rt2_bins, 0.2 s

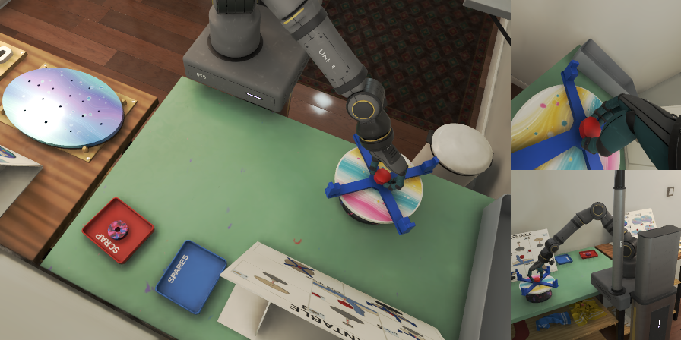R 279 475 111, 0 -2 -100, 30 95 -2, 27, tips 10 20 104, 18 60 105, 3 59 105. Base. Camera 759 361 851, -44 -18 -88, -42 91 3

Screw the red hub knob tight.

0 128 128 129 129 128 57 215 128 128 128 128 128 128 128 128 128 128 128 128
